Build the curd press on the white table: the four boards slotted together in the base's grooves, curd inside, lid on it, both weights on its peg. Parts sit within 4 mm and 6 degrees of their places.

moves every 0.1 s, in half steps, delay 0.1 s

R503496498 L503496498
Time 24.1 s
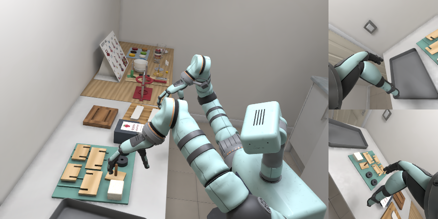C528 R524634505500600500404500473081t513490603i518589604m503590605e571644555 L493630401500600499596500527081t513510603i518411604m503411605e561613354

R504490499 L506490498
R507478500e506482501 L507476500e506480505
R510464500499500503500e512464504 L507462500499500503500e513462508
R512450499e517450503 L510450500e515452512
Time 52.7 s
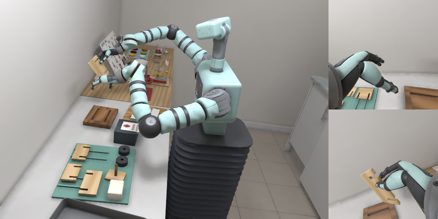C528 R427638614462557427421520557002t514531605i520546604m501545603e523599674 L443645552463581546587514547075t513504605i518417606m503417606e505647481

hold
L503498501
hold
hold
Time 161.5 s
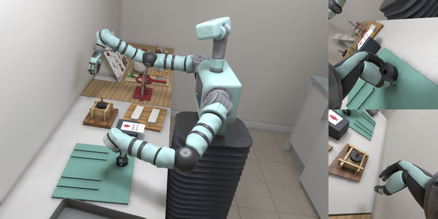C528 R420657621502599514453513413024t513521605i518558605m504557605e494636646 L479705497500600500487500401047t515489605i518431605m503430605e540656448

Lm501509500
Lt500480498
Lt499480498
Lt499479498
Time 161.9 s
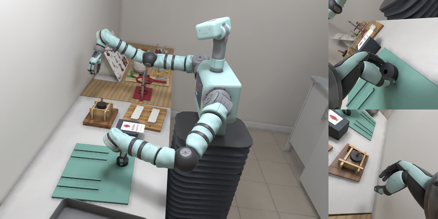C528 R420657621502599514453513413024t513521605i518558605m504557605e494636646 L479705497500600500487500401046t516488606i518430606m503430606e540655448

hold
R503498501
hold
hold
L500492500
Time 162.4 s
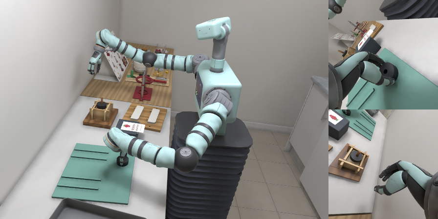C528 R420657622502599514453513413024t513521605i518558605m504557605e494636646 L479705497500600500487500401045t516487606i518429606m503429607e540655448

L501484502
L500466507501498502500
L497446514501494502500
L494426523500490500500
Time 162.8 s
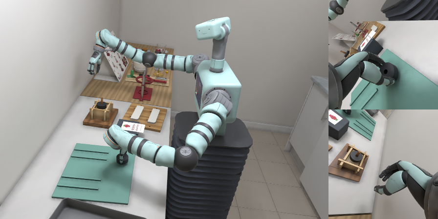C528 R419657621502599514453513413024t513521605i518558605m504557605e494636646 L478699498500600500489500401045t516487606i518429606m503429607e540652447

L488416532500488500500
L482422544500486500500
L476436560500486500500
L469452572500484500500
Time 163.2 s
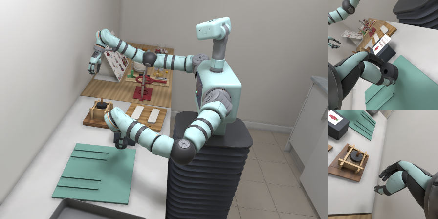C528 R420657621502599514453513413024t513521605i518558605m504557605e494636646 L474683508500600500499500400045t516487606i518429606m503429607e533646449

L464464582502484499500
L461472589502484499500
L461476592501484502500
L459476593501484502500
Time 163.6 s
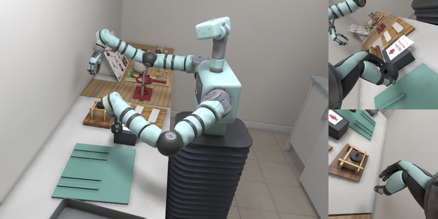C528 R419657621502599514453513413024t513521605i518558605m504557605e494636646 L465678527501600500512500401045t516487606i518429606m503429607e521645458

L460478595501484502500
L461478592501484502500
L461478592501484502500
L459478593501484502500
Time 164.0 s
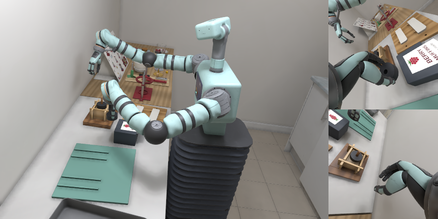C528 R420657622502599514453513413024t513521605i518558605m504557605e494636646 L456674547501600500524500403045t516487606i518429606m503429607e509643473

L459478593499484503500
L461478592499484503500
L461478592501484502500
L460478590501484502500
